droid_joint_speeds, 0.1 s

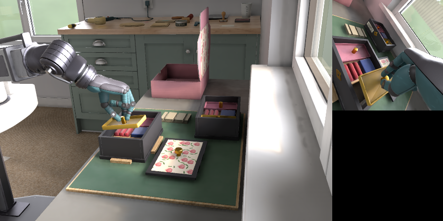R joints 29 101 45 37 -71 -62, 629 -183 129, 19 -1 -98, 86 48 16, 5, tips 15 37 122, 23 54 121, 6 59 123, -8 29 69, -17 31 62. Torso joints 512. Base. Camera 939 -1020 502, -20 90 -38, 98 20 -4

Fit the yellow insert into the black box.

[-0.01, -0.01, -0.009, 0.00, 0.02, 0.00, 1.00, 0.000, 0.000, 0.000, 0.000, 0.000, 0.000, 0.000, 0.000, 0.000, 0.000, 0.000, 0.000, 0.000, 0.000, 0.000, 0.000, 0.000, 0.000, 0.00]
